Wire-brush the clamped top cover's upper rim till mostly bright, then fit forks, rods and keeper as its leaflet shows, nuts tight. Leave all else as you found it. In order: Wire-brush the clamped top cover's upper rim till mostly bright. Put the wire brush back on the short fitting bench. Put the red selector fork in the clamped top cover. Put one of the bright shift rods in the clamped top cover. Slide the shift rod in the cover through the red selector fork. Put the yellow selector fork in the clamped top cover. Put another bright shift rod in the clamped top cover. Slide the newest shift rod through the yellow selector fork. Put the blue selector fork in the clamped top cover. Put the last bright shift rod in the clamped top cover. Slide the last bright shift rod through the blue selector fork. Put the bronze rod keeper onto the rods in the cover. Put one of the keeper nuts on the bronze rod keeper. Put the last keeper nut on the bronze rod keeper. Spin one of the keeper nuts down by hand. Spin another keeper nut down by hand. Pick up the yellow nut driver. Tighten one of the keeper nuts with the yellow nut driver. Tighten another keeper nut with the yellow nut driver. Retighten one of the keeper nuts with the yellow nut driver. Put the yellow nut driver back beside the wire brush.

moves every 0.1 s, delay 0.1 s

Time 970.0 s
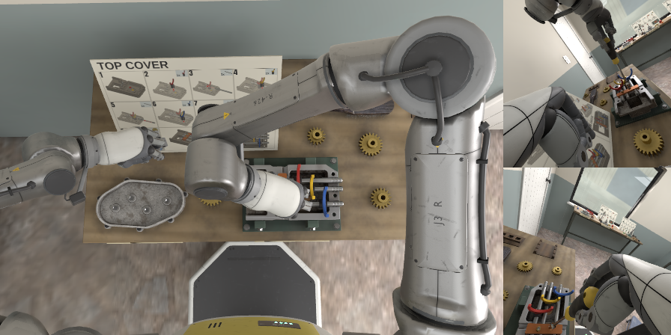C580 R515692272509599508593495463025t515530634i525570635m507572635r489547560e552599294 L446714295533594508411534468000t522452587i519449634m506453580r489457572e351629236

Rt501538484
Rt501538484
Rt501538484
R501499499500501500500t501538484
Rt501538484
Rt501538484
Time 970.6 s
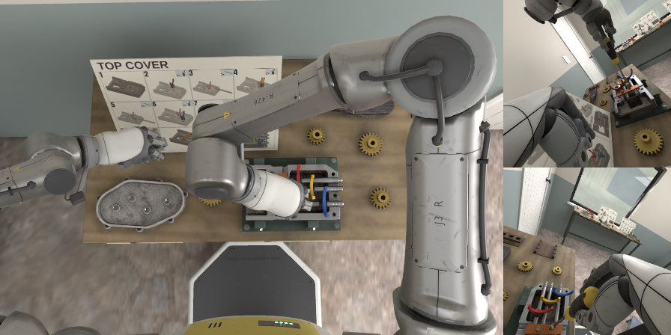C580 R515692272509599508593495463025t515530634i525570635m507572635r489547560e552599294 L446714295533594508411534469000t522452587i519449634m506453580r489457572e351629236

Rt501538484
Rt501538484
Rt501538484
Rt500538484
Rt500538484
Rt500538484
Rt500538484
Rt500538484
Rt500538484
Rt500538484
Rt500538484
Rt500538484
Rt500538484
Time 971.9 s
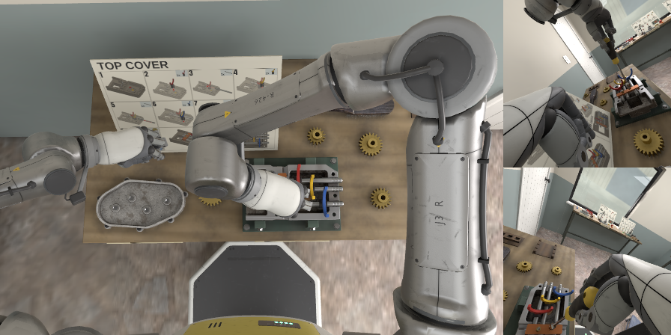C580 R515692272509599508592495462025t515530634i525570635m507572635r489547560e552599294 L446714295533594508411534469000t522452587i519449634m506453580r489457572e351629236

Rt500538484
Rt500538484
Rt500538484
Rt500538484
Rt500538484
Rt500538484
Rt500538484i498480493
Rt500538484
Rt500538484
Rt500538484
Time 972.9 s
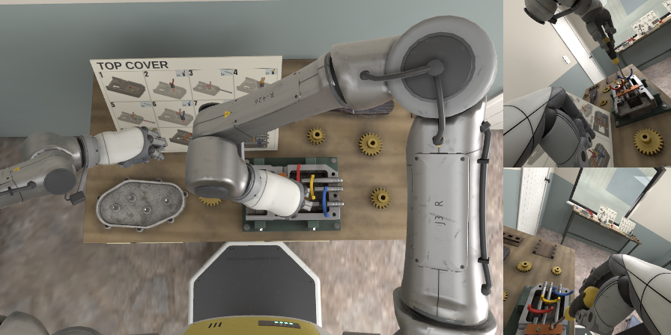C580 R515692272509599508592495462025t515530634i527570635m507572635r489547560e552599294 L446714295533594508411534469000t522452587i519449634m506453580r489457572e351629236

Rt500538484i496481493
Rt500538484m498479490
Rt500538484
Rt500538484i497480493
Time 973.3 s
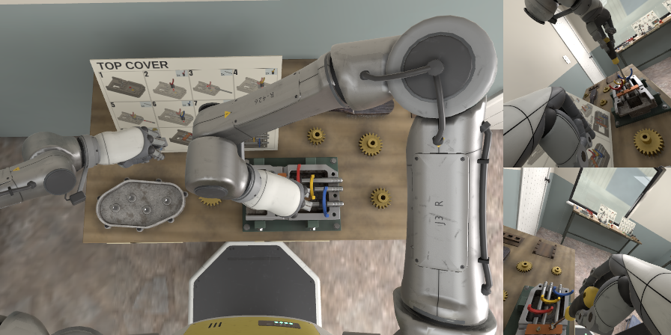C580 R515692272509599508592495462025t515530634i526570635m506571635r489547560e552599294 L446714295533594508411534469000t522452587i519449634m506453580r489457572e351629236

Rt500538484m500480491
Rt500538484
Rt499538484
Rt499538484
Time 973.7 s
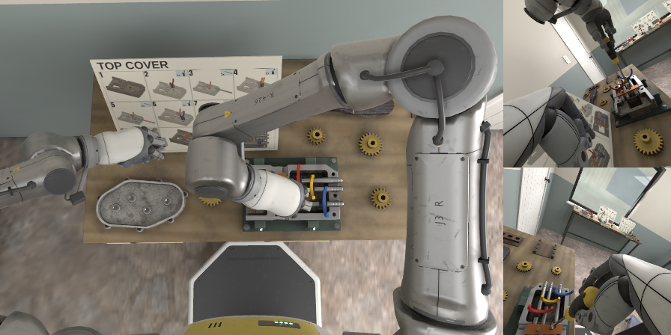C580 R515692272509599508592495462024t515530634i527570635m507571635r489547560e552599294 L446714295533594508411534469000t522452587i519449634m506453580r489457572e351629236

Rt499538484
Rt500538484
Rt500538484
Rt500538484
Rt500538484
Rt500538484
Rt500538484
Rt500538484
Rt500538484
Rt500538484
Rt500538484
Rt500538484
R502499500500499501500t500538484
R506499503498498503500t500538484
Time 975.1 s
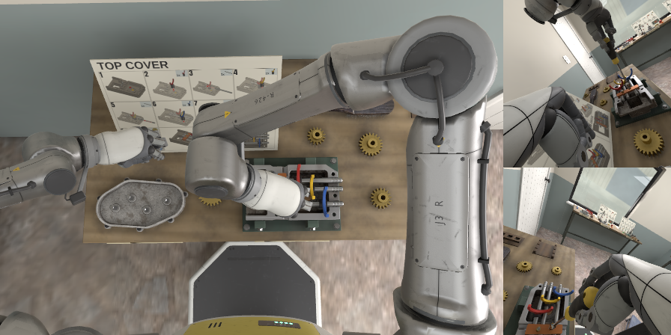C580 R515692272509599508592495462024t515530634i527570635m507571635r489547560e552599294 L446714295533594508411534469000t522452587i519449634m506453580r489457572e351629236

R510499506496497505500t500538484
R511500506496497505500t500538484i496480492
R509501504497497504500t500538484
R504502502t500538484
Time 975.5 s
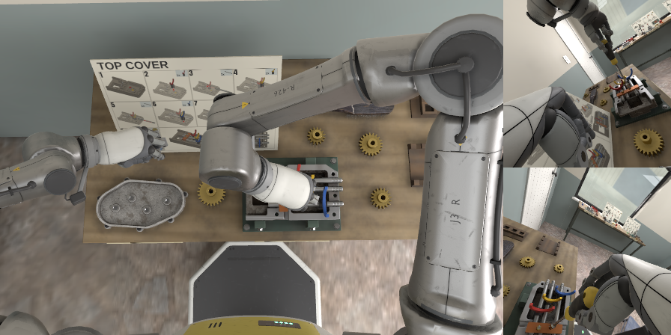C580 R518693275502600503594499466024t515530634i527570635m507571635r489547560e559600294 L446714295533594508411534468000t522452587i519449634m506453580r489457572e351629236

Rt500538484
R500501499500500500500t500538484
R501501498t500538484
Rt500538484
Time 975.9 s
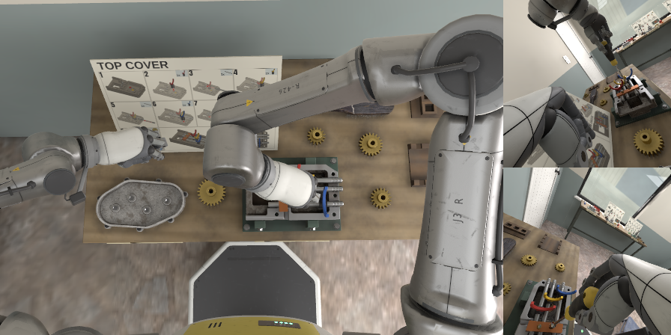C580 R518694275501600502594500467024t515530634i527570635m507571635r489547560e561600295 L446714295533594508411534468000t522452587i519449634m506453580r489457572e351629236

Rt500538484
Rt500538484
Rt500538484
Rt500538484
Rt500538484
Rt500538484
Rt500538484
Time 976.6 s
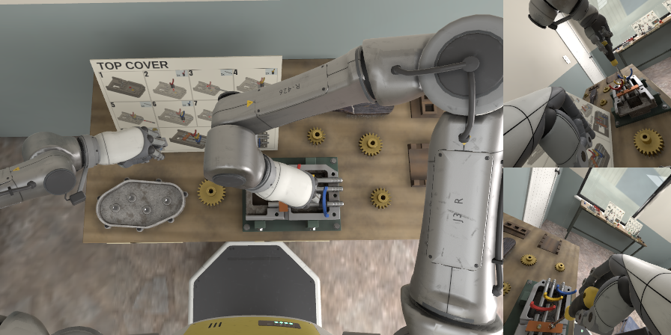C580 R518694275501600502594500467024t515530634i527570635m507571635r489547560e561601295 L446714295533594508411534469000t522452587i519449634m506453580r489457572e351629236

Rt500538484
Rt500538484
Rt500538484
Rt500538484
Rt500538484
Rt500538484
Rt500538484
Rt500538484
Rt500538484
Rt500538484
Rt500538484
Rt500538484
Rt500538484
Rt500538484
Rt500538484i496479492
Rt500538484
Rt500538484
Rt500538484
Rt500538484
Rt500538484
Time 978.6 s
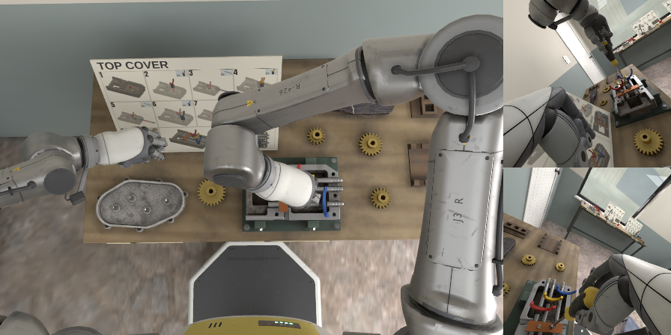C580 R518694275501600502594500467024t515530634i527570635m507571635r489547560e561601295 L446714295533594508411534469000t522452587i519449634m506453580r489457572e351629236

Rt500538484
Rt500538484
R501500499500505500500t500538484
R501500499500512500500t500538484
R502501499500517500500t500538484
R502501500500518500500t500538484
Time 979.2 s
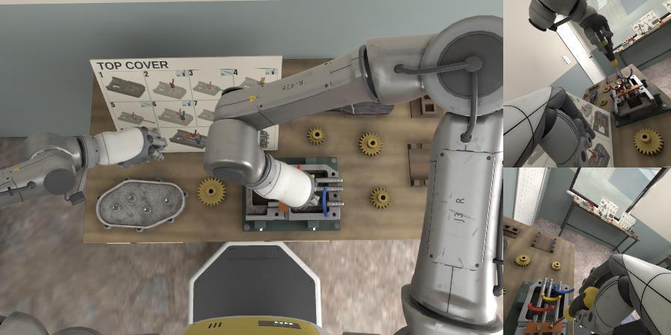C580 R518694275501600502590500457024t515530634i527570635m507571635r489547560e562601295 L446714295533594508411534469000t522452587i519449634m506453580r489457572e351629236

R502501500500518500500t500538484
R501501499500518500500t500538484
R501501499500518500500t500538484
R502501499500518500500t500538484
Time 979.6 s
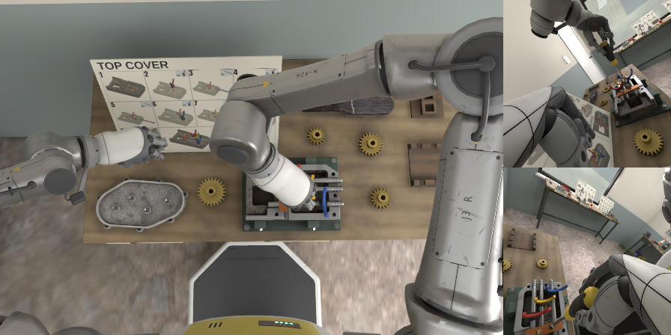C580 R518694275502600501578499438024t515530634i527570635m507571635r489547560e567603295 L446714295533594508411534469000t522452587i519449634m506453580r489457572e351629236

R502501499500518501500t500538484
R502501499500519501500t500538484
R501501499500519500500t500538484
R501501500500518500500t500538484
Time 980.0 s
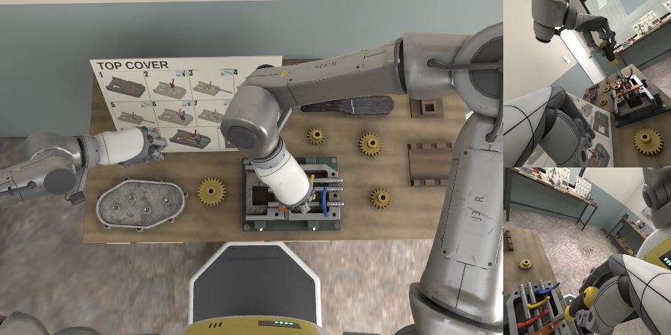C580 R518694275502600501557500418024t515530634i527570635m507571635r489547560e573605295 L446714295533594508411534469000t522452587i519449634m506453580r489457572e351629236

R501501500500518500500t500538484
R502501499500518500500t500538484
R502501499501519500500t500538484
R502501499500519500500t500538484
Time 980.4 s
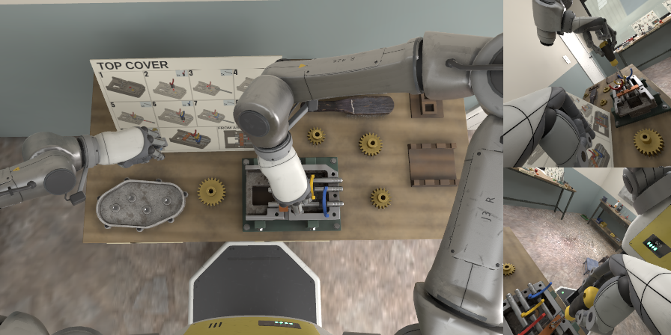C580 R518694275502600500534499406025t515530634i527570635m507571635r489547560e579606294 L446714295533594508411534468000t522452587i519449634m506453580r489457572e351629236

R502501499500513501500t500538484
R501501499500506501500t500538484
Rt500538484
Rt500538484
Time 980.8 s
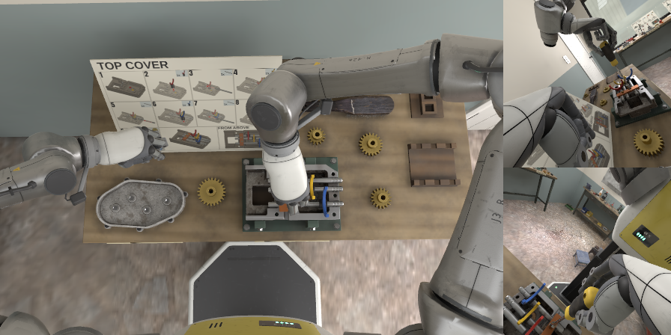C580 R518694275502600500520500402025t515530634i527569635m507572635r489547560e584607293 L446714295533594508411534468000t522452587i519449634m506453580r489457572e351629236

Rt501538484
R502502499500506500500t501538484
R502502499500513500500t501538484
R502502499500517500500t501538484
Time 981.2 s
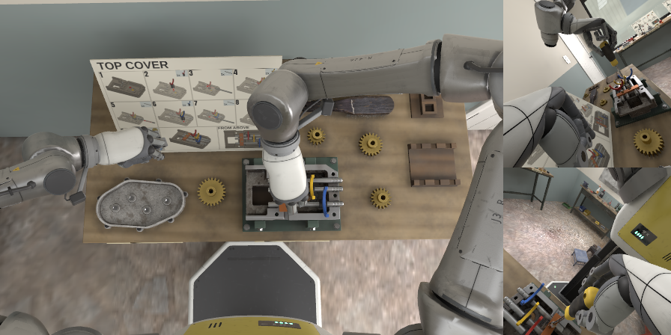C580 R518694275502600500514500401025t515529634i527569635m507572635r489547560e584607293 L446714295533594508411534468000t522452587i519449634m506453580r489457572e351629236

R502502499500519500500t501538484
R502502499500519500500t501538484
R502501499500519500500t501538484
R501502499500519500500t501538484i495480492
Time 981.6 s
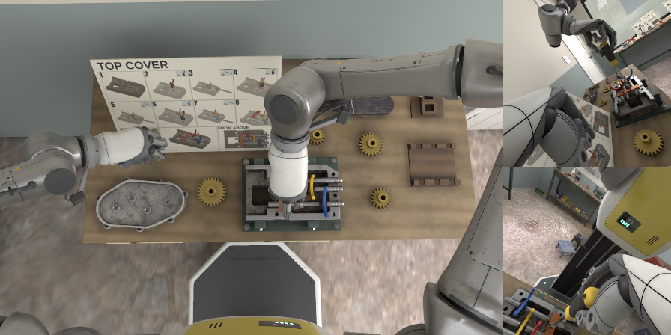C580 R518694275502600499489500401025t515529634i527569635m507572635r489547560e591607291 L446714295533594508411534469000t522452587i519449634m506453580r489457572e351629236

R502502499500519500500t501538484
R502501499500519501500t501538484
R502501500501519501500t501539484
R501501500500519500500t501539484
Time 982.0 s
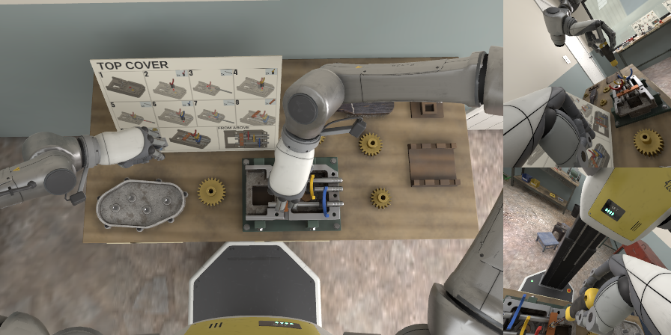C580 R518694275502600499464500407024t515529634i525568635m507572635r489547560e598608288 L446714295533594508411534468000t522452587i519449634m506453580r489457572e351629236

R501502500500520500500t501539484
R501502500500515500500t501539484i497482493
Rt501539484
Rt501539484
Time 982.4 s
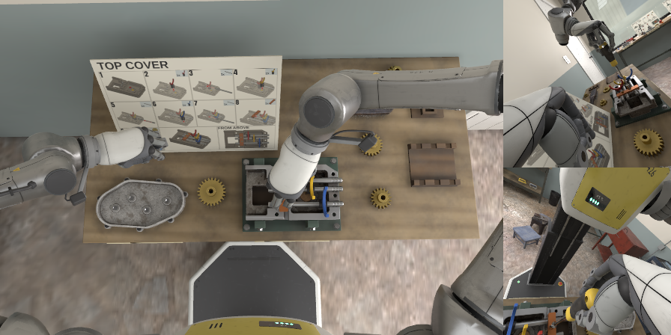C580 R519694275502600498446500416024t515529634i525567634m507572635r489547560e603607285 L446714295533594508411534468000t522452587i519449634m506453580r489457572e351629236

Rt501539484
Rt501539484
R501501499501505500500t501539484
R501501499501509500500t501539484
R502501500500512500500t501539484
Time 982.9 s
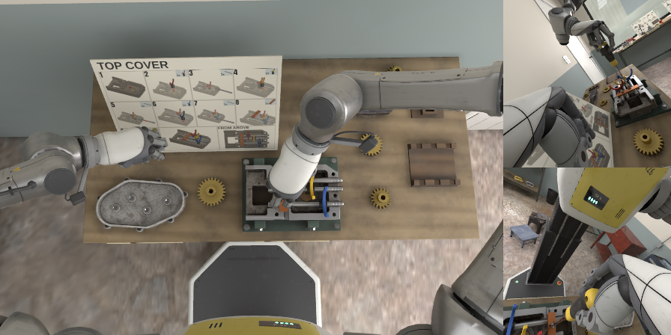C580 R518694275502600499443500418024t515529634i525567634m507572635r489547560e604607284 L446714295533594508411534469000t522452587i519449634m506453580r489457572e351629236

R502502500500512500500t501539484
R501502500500510500500t501539484
Rt501539484
Rt501539484
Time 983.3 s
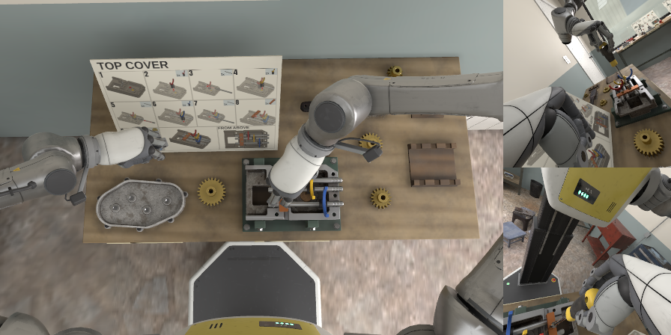C580 R519694275501600498434500425024t515529634i525567634m507572635r489547560e607607282 L446713295533594508411534469000t522452587i519449634m506453580r489457572e351629236

Rt501539484i497483494
Rt501539484
R501501500501505500500t501539484
R501501500501509500500t501539484
R501502500500512500500t500539484
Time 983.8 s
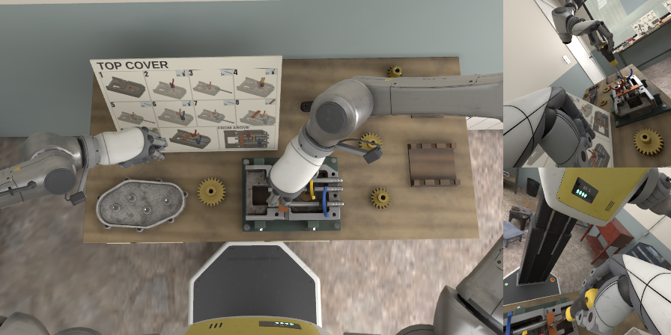C580 R519694275501600498431500428024t515529634i525567635m508572635r489547560e607606282 L446714295533594508411534469000t522452587i519449634m506453580r489457572e351629236

R502502500500513500500t501539484i498484494
R502501500501513500500t500539484
R501501500501513500500t500539484
R501501500500510500500t500539484i496485494
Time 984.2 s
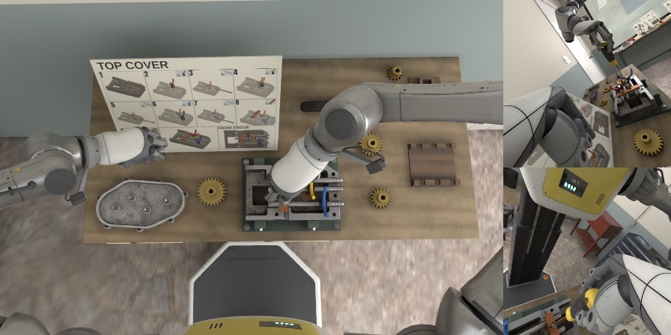C580 R519694275501600498421500439024t515529634i527566634m508572635r489547560e610605280 L446714295533594508411534468000t522452587i519449634m506453580r489457572e351629236

R501501500t500539484
Rt500538484
Rt500538484m499479490
Rt500538484i496484493
R501501500501505500500t500538484
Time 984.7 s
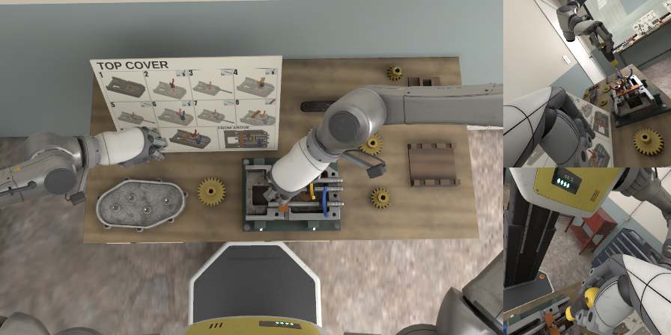C580 R519694275501600498418500443023t515530634i527567635m507572635r489547560e611605279 L446714295533594508411534468000t522452587i519449634m506453580r489457572e351629236

R501501500501509500500t500538484
R501501499500512500500t500538484
R501501499500512500500t500536485i497489496m499478490
R501501499500512500500t500536485
